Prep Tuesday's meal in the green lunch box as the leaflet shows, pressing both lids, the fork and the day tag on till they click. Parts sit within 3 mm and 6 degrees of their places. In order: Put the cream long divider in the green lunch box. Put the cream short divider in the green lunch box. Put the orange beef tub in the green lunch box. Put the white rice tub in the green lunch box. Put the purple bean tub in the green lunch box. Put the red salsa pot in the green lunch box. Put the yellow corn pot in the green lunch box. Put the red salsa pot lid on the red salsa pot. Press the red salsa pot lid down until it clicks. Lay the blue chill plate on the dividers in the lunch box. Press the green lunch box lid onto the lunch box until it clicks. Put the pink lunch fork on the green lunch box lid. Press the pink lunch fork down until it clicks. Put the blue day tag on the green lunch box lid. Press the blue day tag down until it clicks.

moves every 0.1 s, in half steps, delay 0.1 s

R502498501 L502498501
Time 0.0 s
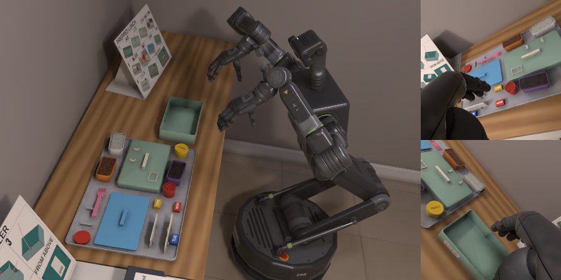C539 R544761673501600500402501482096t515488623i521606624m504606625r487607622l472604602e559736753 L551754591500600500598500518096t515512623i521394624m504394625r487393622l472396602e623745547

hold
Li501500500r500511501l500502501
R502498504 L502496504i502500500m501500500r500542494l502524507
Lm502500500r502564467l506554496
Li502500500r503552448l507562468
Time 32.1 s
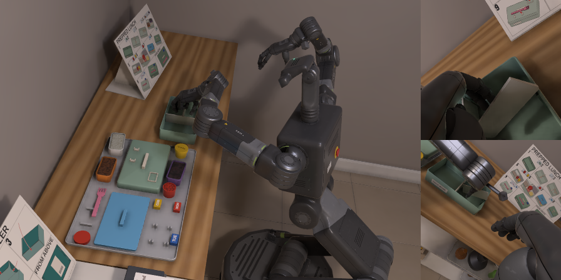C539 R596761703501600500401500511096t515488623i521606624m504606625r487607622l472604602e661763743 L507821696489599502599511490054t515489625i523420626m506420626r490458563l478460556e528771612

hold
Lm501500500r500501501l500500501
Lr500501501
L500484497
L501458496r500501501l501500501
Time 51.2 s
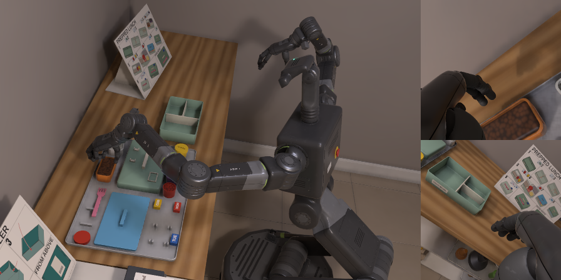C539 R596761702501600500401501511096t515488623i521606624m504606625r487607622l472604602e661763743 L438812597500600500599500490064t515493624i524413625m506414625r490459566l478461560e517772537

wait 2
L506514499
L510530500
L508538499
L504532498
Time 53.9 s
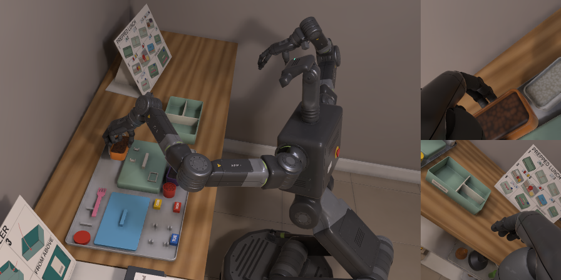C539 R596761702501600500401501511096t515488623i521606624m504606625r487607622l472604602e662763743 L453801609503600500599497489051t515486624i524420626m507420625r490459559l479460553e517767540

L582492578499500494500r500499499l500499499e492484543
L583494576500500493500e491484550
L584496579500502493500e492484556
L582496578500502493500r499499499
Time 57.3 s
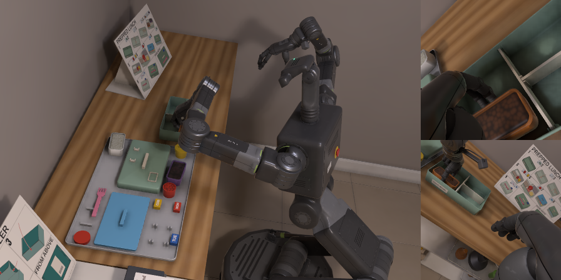C539 R596761703500600500401500511096t515488623i521606624m504606625r487607622l472604602e661763743 L511819667518598498598482488051t515486624i524420625m507420625r490457556l478458551e516768586

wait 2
Lt501486498i499507499m499507498
Lt500499500i500500501m500500501
Lt500501500i500499500m500499500
Lt500501500i500498500m500498500
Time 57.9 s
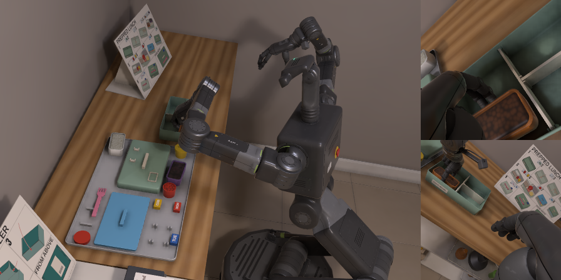C539 R596761703501600500401500511096t515488623i521606624m504606625r487607622l472604602e661763743 L511819667518598498598482488053t515487624i524420625m506420625r490457556l478458551e516768586

Lt500501500i500498500m500498500
Lt500502500i500497500m500497500
Lt500505500i500496500m500496500r500500503l500501502
Lt500506500i500498500m500497500r500501504l501503503
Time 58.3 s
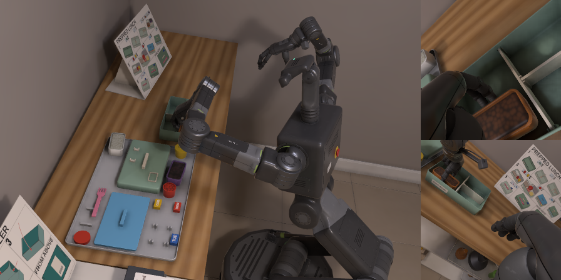C539 R596761703501600500401500511096t515488623i521606624m504606625r487607622l472604602e661763743 L511819667518598498598482488057t515488624i524417626m506417626r490457556l478458551e516768586

Lm500499500r500502507l501502505
L502498497l501501503
L502488497t500506500r500499504l500500502
L502470497t500506500r500500502l500500502
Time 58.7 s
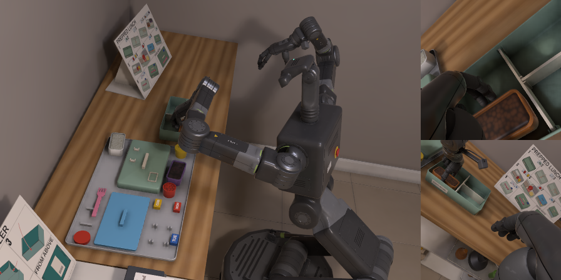C539 R596761703501600500401500511096t515488623i521606624m504606625r487607622l472604602e661763743 L511819667518598498598482488060t515490624i524415626m506415626r490459563l479461556e516768586

L501454498502500501500r500500502
L502452497
L502466497t500498500l501500502
L501482498t500497500r500501501
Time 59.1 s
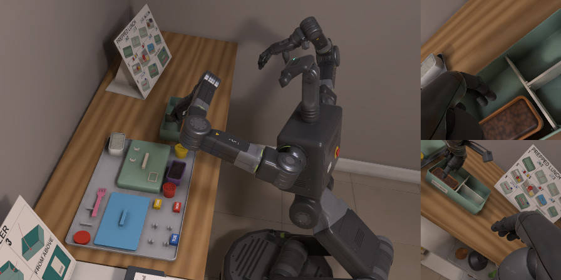C539 R596761703500600500401500511096t515488623i521606624m504606625r487607622l472604602e661763743 L511811667517598498598482488065t515495624i524415626m506415626r490459565l478461558e516765586

hold
L500498497t500498500
hold
L498496496t500501500i500499500m500499500
L485488487502498501500t500501500
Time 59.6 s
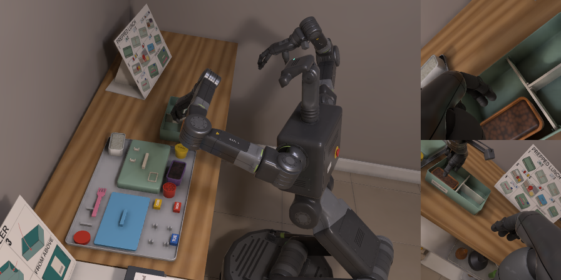C539 R596761703501600500401501511096t515488623i521606624m504606625r487607622l472604602e661763743 L511810667518598498598482488062t515492624i524415626m506415626r490460566l479461559e516764586

L466480476503498502500
L440482457505496503500
L417492444505494506500e488502440
L405498437507494507500e490504431
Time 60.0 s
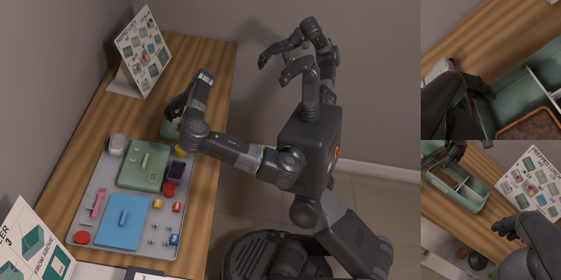C539 R596761703500600500401500511096t515488623i521606624m504606625r487607622l472604602e661763743 L502807662516599501598484490064t515493624i524414626m506414626r490460566l479461559e515764581

L403498436507494507500e493506431
L406498436507494507500
L404500435507494507500
L405500437507494507500
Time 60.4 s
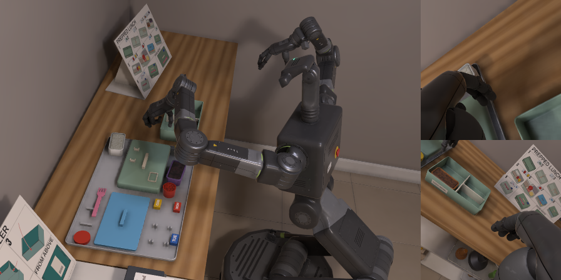C539 R596761703501600500401500511096t515488623i521606624m504606625r487607622l472604602e661763743 L481808649511599506599490494064t515493624i524414626m506414626r490460566l479461559e513765567

L406500436507494507500
L406500436507494507500e502510460
L406502436507494507500e503508465
L405502437507494510500e501508474
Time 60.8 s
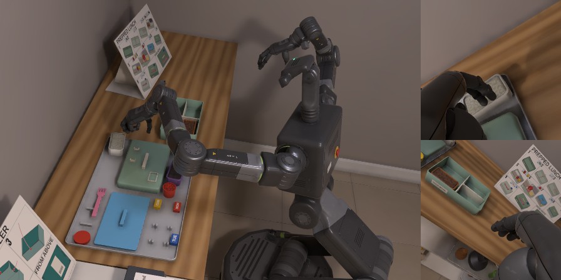C539 R596761703500600500401500511096t515488623i521606624m504606625r487607622l472604602e662763743 L461808636506599511600494497064t515493624i524414626m506414626r490460566l479461559e513768558

L412506440506496509500
L434514455505496506500
L461522472
L485516490
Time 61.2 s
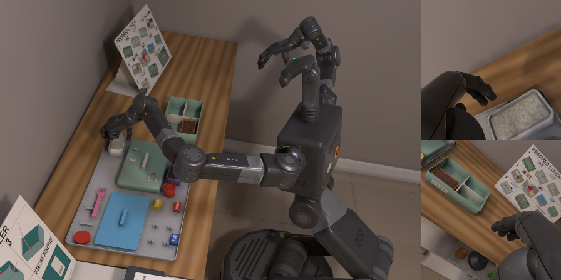C539 R596761702501600500401501511096t515488623i521606624m504606625r487607622l472604602e662763743 L445811626501599515600499500064t515493624i524414626m506414626r490460566l479461559e513771553

L498504496500500503500
hold
hold
hold
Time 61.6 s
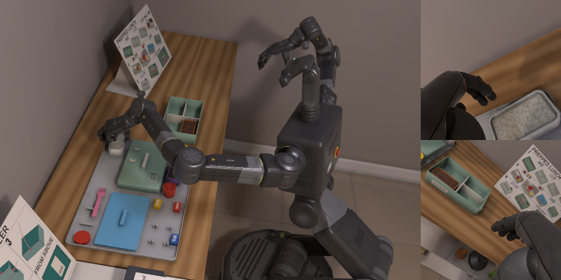C539 R596761703500600500401500511096t515488623i521606624m504606625r487607622l472604602e662763743 L444812625500599515600500500064t515493624i524414626m506414626r490460566l479461559e513772552

hold
hold
L502498501
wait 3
L503514500500496500500
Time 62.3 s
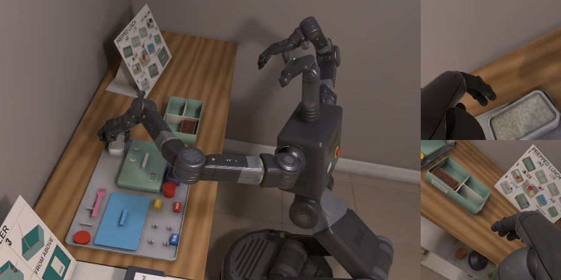C539 R596761703501600500401500511096t515488623i521606624m504606625r487607622l472604602e662763743 L444812626500599515600500500064t515493624i524414626m506414626r490460566l479461559e513772553

L504532501
L504540501501496498500
L503532500
L502518497
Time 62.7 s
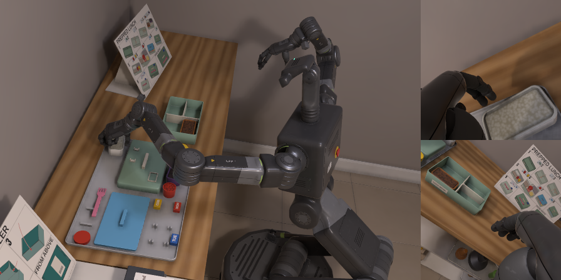C539 R596761703501600500401500511096t515488623i521606624m504606625r487607622l472604602e662763743 L444818626500599516600499503064t515493624i524414626m506414626r490460566l479461559e513775553

hold
hold
hold
Lt500495500i500504500m500505500
hold
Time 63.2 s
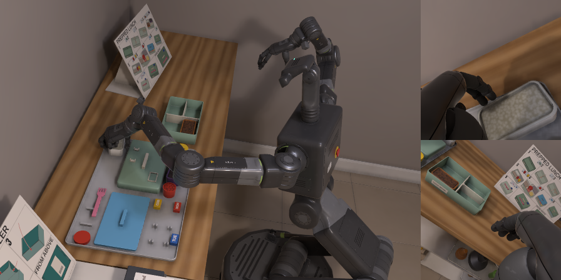C539 R596761703500600500401500511096t515488623i521606624m504606625r487607622l472604602e662763743 L444820626500599516600499503064t515493624i524414626m506414626r490460566l479461559e513776552

Lt500495500m500505500
Lt500496500i500505500m500506500
Lt500501500
Lt500501500i500505500m500500499
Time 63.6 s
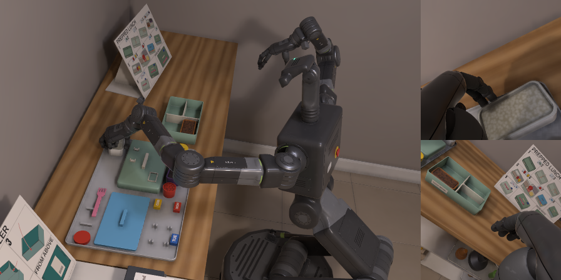C539 R596761703501600500401500511096t515488623i521606624m504606625r487607622l472604602e662763743 L444820626500599516600499503055t515489624i524419626m506419626r490460566l479461559e513776553

Lt500490499i499503499m500504498r500500499l500500499
Lt501478498i499506499m500508498r500500497l500500498
Lt502470495i499510498m500512497l501500497
Lt502473495i499511498m500513497r500500497
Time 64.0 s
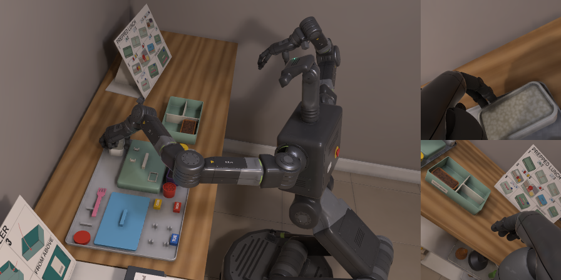C539 R596761703501600500401501511096t515488623i521606624m504606625r487607622l472604602e662763743 L444820626500599516600499503052t515488624i524421625m506421625r490460565l479461558e513776553

L501484498t502473495i499514498m499515497r500500497l501499497
L501458498
L504426501500500503500r500500497l500500498
L513404506500502503500r500499497l500500498e501456508
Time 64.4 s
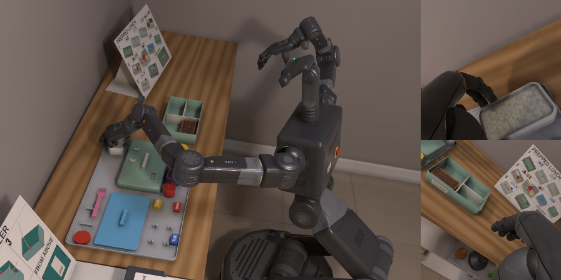C539 R596761703501600500401501511096t515488623i521606624m504606625r487607622l472604602e662763743 L444817626500599516600499503051t515487625i524421625m506421625r490460561l479460555e513775553

L533410523499504502500e504454512
L560436543498508503500e502464514
L582466558495510507500i499513498r500499498l500499498e501478516
L590482564495512507500e499486522
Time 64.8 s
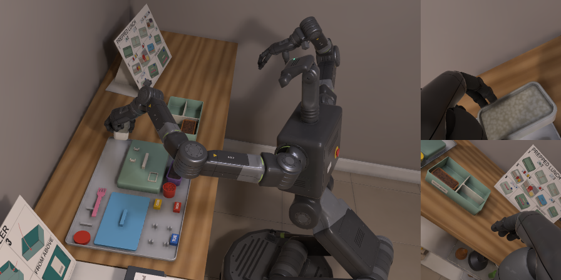C539 R596761702500600500401500511096t515488623i521606624m504606625r487607622l472604602e661763743 L450801631499599515600501500051t515487625i524421625m506421625r490459559l479460553e514766554

L593488566494512505500e500486527
L593490566495512507500r500499499l500499499e500486534
L595492567495512507500e500486544
L594494564495512507500e501486550
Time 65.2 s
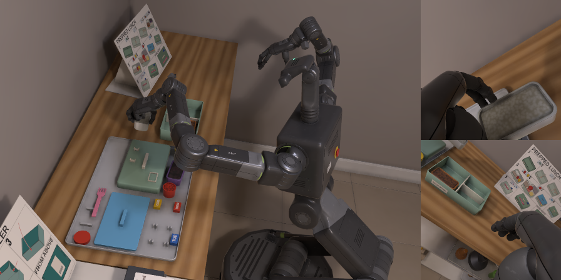C539 R596761703501600500401500511096t515488623i521606624m504606625r487607622l472604602e661763743 L469799644495599511599506492051t515487625i524421625m506421625r490459557l478459551e514763560

L593494563497510505500e503484554
L591496565497510505500e506486558
L573502552497510505500e506490553
L553514535498508503500
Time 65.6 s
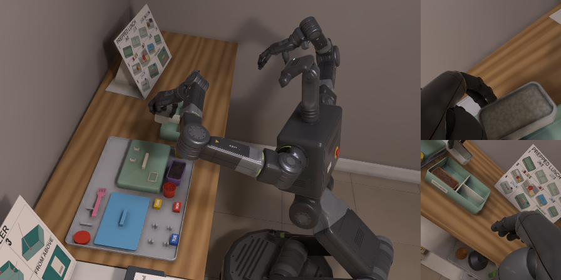C539 R596761703501600500401501511096t515488623i521606624m504606625r487607622l472604602e661763743 L488798658491599509598511484051t515487625i524421625m506421625r490458556l478458551e515760570

L528516515
hold
hold
hold
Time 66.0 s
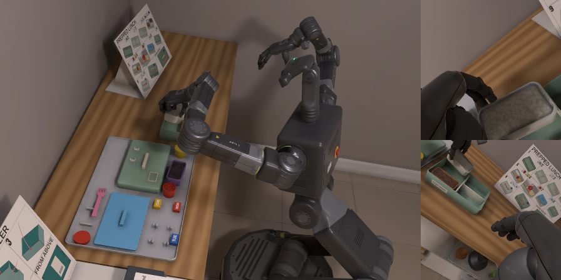C539 R596761703501600500401501511096t515488623i521606624m504606625r487607622l472604602e661763743 L495801663489599508597512481051t515487625i524421625m506421625r490458556l478458551e515760576

L501496498
L501500498
L501514498498500499500t501473494r499499499
L500530497496498499500
L500540497
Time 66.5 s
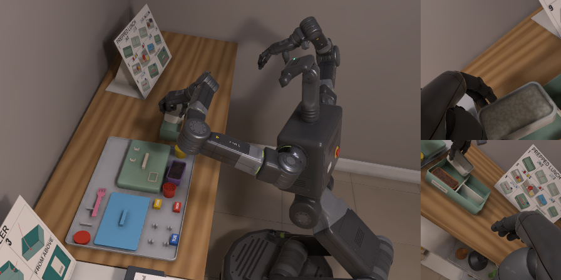C539 R596761703500600500401500511096t515488623i521606624m504606625r487607622l472604602e661763743 L495802664490599507597511480051t515487625i524421625m506421625r490458556l478458551e515761576

L500542497496498499500
L501540496496498499500
L501534498497496500500
L503524500
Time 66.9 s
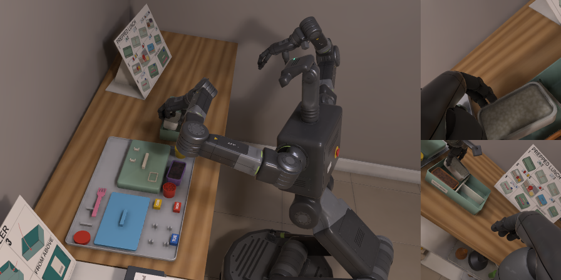C539 R596761703501600500401501511096t515488623i521606624m504606625r487607622l472604602e661763743 L495811663490599503598510482051t515487624i524421625m506421625r489457556l478458551e514765578

L502514501500500500500
hold
hold
hold
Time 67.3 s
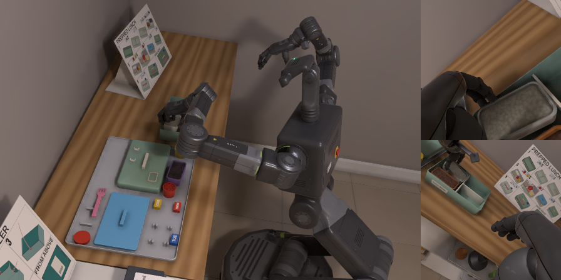C539 R596761703500600500401500511096t515488623i521606624m504606625r487607622l472604602e661763743 L495815664490599502598510482051t515487624i524421625m506421625r489457556l478458551e514767579

hold
hold
hold
L501496496
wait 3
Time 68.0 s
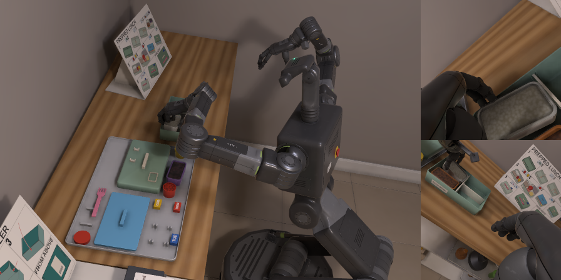C539 R596761703501600500401500511096t515488623i521606624m504606625r487607622l472604602e661763743 L495815663490599503598510482051t515487624i524421625m506421625r489457556l478458551e514767578

Lt500486498i499506499m500507498
Lt499500500i500501500m500501500
Lt500501500i500499500m500499500
Lt500501500i500498500m500498500
Lt500501500i500497500m500498500
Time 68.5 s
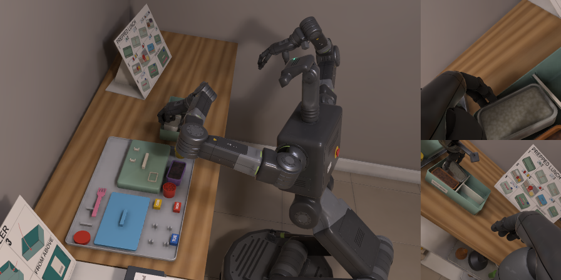C539 R596761703501600500401500511096t515488623i521606624m504606625r487607622l472604602e661763743 L495815663490599503598510482054t514489624i524420625m506420625r489457556l478458551e514767578

Lt500502500i500497500m500497500
Lt500504500i500496500m500496500r500501504l500501503
Lt501502500
Lr500502507l501502506
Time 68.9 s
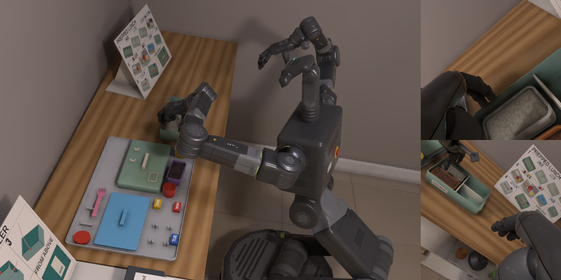C539 R596761703500600500401500511096t515488623i521606624m504606625r487607622l472604602e661763743 L495815664490599503598510482060t514491624i524416625m506417625r489458556l478459551e514767578

Ll501501504
L500492497r500499503l500500503e502490501
L500480497m501499500r500500502l500500502
L501468498r500500502
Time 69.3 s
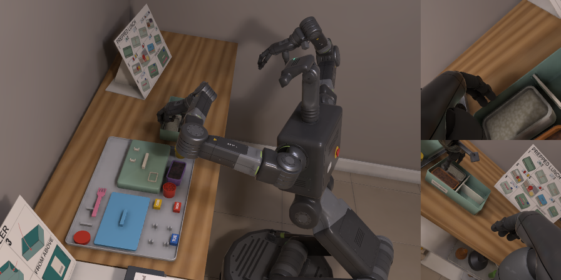C539 R596761703501600500401501511096t515488623i521606624m504606625r487607622l472604602e661763743 L495815663490599503598510482062t515492624i524415625m506415625r490459563l478460557e514767578

L502466497
L502474497l501500501
Lr500501501l501500501
hold
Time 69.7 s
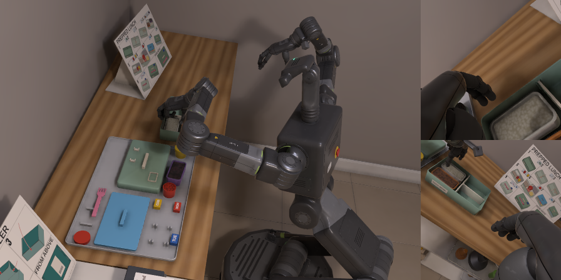C539 R596761703500600500401500511096t515488623i521606624m504606625r487607622l472604602e661763743 L495809663490599503598510482063t515492624i524415625m507415625r490459565l478461558e515764578

Lt500499500
hold
L502496494t500501500i500499500m500499500
L503496475
L505496452501500498500
